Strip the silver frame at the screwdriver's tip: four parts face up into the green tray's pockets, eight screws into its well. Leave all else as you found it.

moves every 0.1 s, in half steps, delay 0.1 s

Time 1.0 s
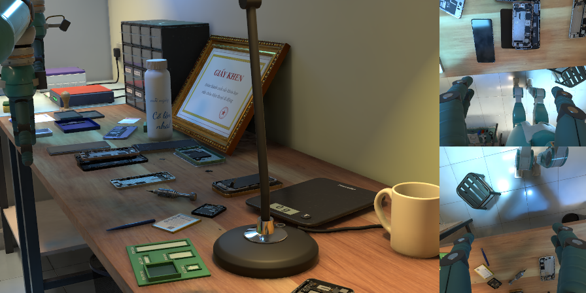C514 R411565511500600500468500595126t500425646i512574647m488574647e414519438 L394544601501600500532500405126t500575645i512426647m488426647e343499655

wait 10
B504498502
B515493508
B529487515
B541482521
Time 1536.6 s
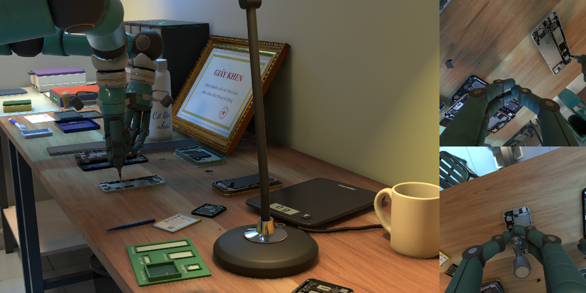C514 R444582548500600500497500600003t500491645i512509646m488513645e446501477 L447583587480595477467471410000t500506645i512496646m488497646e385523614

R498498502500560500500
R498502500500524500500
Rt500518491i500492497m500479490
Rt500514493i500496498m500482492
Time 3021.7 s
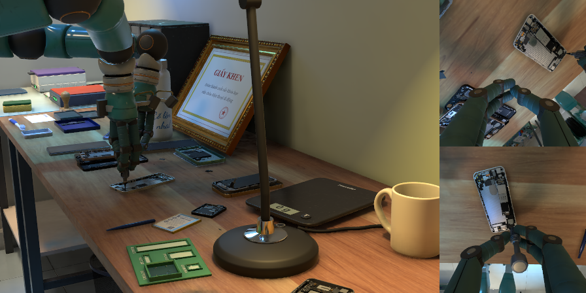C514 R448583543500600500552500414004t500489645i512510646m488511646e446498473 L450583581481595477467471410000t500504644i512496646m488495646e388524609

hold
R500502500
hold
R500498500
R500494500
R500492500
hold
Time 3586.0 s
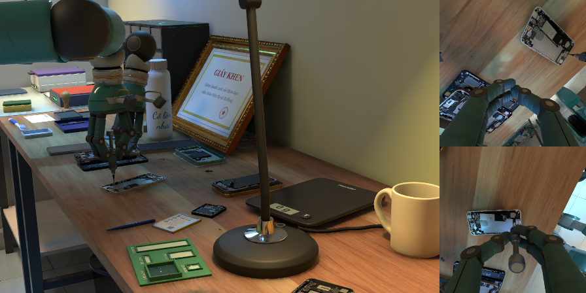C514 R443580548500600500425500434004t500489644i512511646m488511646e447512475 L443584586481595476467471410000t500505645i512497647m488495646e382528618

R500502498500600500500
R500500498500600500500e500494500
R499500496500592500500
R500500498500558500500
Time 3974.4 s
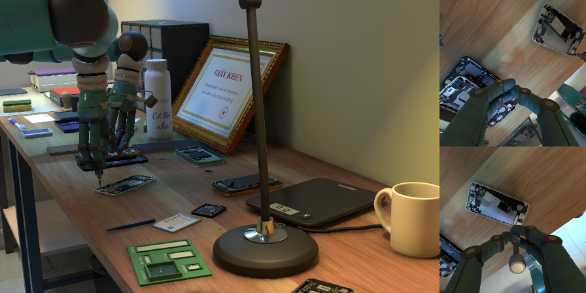C514 R435582547500600500481500402004t500489644i512510646m488511646e447507476 L438584589481595476467471410000t500505645i512497647m488495646e377529624

hold
hold
hold
R500500500e499492504
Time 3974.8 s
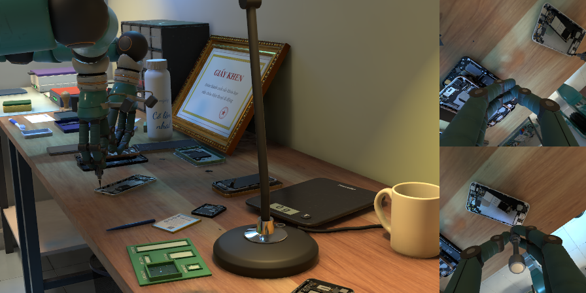C514 R435582547500600500481500402004t500489644i512510646m488511646e447507476 L438584589481595476467471410000t500505645i512497647m488495646e377529624

R500496500
R500496500
hold
R498498498
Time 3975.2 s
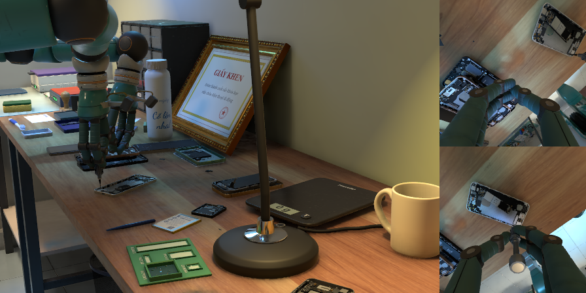C514 R435582547500600500481500402004t500489644i512510646m488511646e447506476 L438584589481595476467471410000t500505645i512497647m488495646e377529624

hold
R500500498
R500504498
hold
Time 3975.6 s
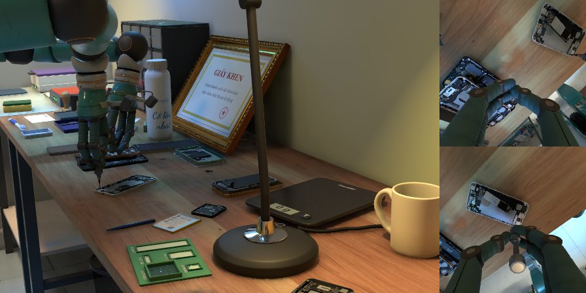C514 R435582547500600500481500402004t500489644i512510646m488511646e447506476 L438584589481595476467471410000t500505645i512497647m488495646e377529624

R500504500
R500504500
R500504500
R500504500
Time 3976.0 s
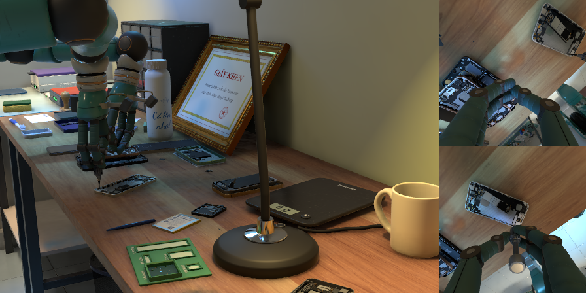C514 R435582547500600500481500402004t500489644i512510646m488511646e447506476 L438584589481595476467471410000t500505645i512497647m488495646e377529624

hold
hold
hold
hold
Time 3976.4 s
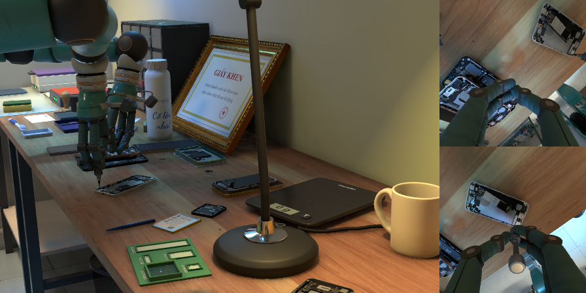C514 R435582547500600500481500402004t500489644i512510646m488511646e447506476 L438584589481595476467471410000t500505645i512497647m488495646e377529624

Rt500520490i500485493m500481491
hold
hold
hold
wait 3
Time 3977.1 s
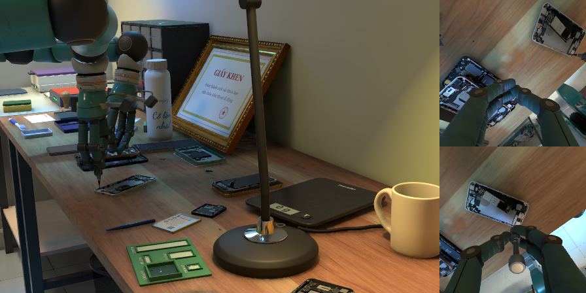C514 R435582547500600500481500402004t500489644i512510646m488511646e447506476 L438584589481595476467471410000t500505645i512497647m488495646e377529624

R500500500
R500496500
hold
hold
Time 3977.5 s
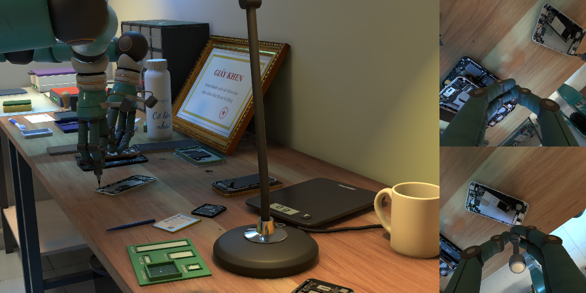C514 R435582547500600500481500402004t500489644i512510646m488511646e447506476 L438584589481595476467471410000t500505645i512497647m488495646e377529624

hold
R500502500
R500504500
R500504500
R500504500
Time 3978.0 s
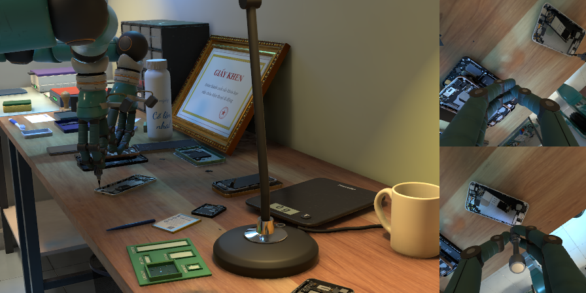C514 R435582547500600500481500402004t500489644i512510646m488511646e447506476 L438584589481595476467471410000t500505645i512497647m488495646e377529624

R500506500
hold
hold
hold
